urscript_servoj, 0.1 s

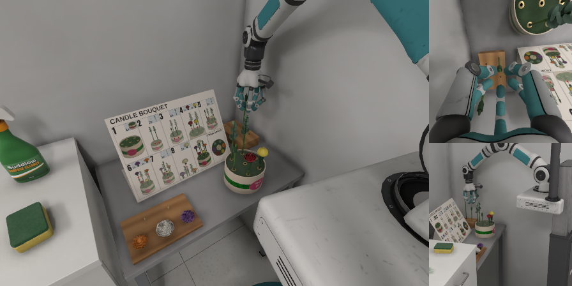R joints 5 53 75 1 57 -53, 683 -55 217, -9 2 -100, 68 73 -5, 31, tips 0 -24 146, 22 -7 146, 14 19 147, -14 19 146, -23 -7 146. Torso joints 797. Camera 20 334 628, 73 -27 -62, -33 -94 2
servoj([0.0949, 0.9209, 1.3126, 0.0164, 1.0016, -0.9280])
rq_move(205)
set_thumb([0.000, -0.024, 0.146])
set_index([0.022, -0.007, 0.146])
set_middle([0.014, 0.019, 0.147])
set_ring([-0.014, 0.019, 0.146])
set_little([-0.023, -0.007, 0.146])
set_torso([0.797])

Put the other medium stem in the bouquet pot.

servoj([0.0929, 0.9701, 1.3041, 0.0171, 0.9577, -0.9269])
set_middle([0.013, 0.019, 0.147])
